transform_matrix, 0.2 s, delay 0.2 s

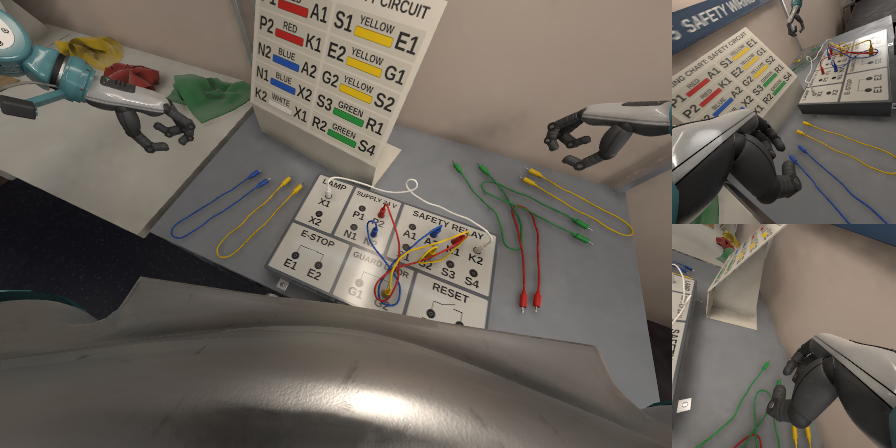R 501 -380 1011, -8 15 -98, 86 50 1, 9, tips 18 30 107, 18 64 107, 6 43 74. L 417 378 1011, -14 -11 -98, -58 82 0, 9, tips 18 -30 106, 18 -64 108, 6 -43 74. Base. Camera 126 9 1353, 44 6 -90, 14 -99 0
right matrix: -0.497 0.864 -0.083 0.501 0.850 0.504 0.153 -0.380 0.174 0.005 -0.985 1.011; gripper: 0.009; thumb: 0.018 0.030 0.107; index: 0.018 0.064 0.107; middle: 0.006 0.043 0.074
left matrix: -0.803 -0.579 -0.143 0.417 -0.569 0.815 -0.105 0.378 0.177 -0.003 -0.984 1.011; gripper: 0.009; thumb: 0.018 -0.030 0.106; index: 0.018 -0.064 0.108; middle: 0.006 -0.043 0.074
base: 0.000 0.000 0.000

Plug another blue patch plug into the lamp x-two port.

right matrix: -0.497 0.864 -0.085 0.501 0.850 0.504 0.152 -0.380 0.174 0.004 -0.985 1.009; thumb: 0.017 0.029 0.107; index: 0.017 0.063 0.107
left matrix: -0.819 -0.557 -0.138 0.420 -0.548 0.830 -0.100 0.372 0.170 -0.007 -0.985 1.004; gripper: 0.010; thumb: 0.018 -0.029 0.107
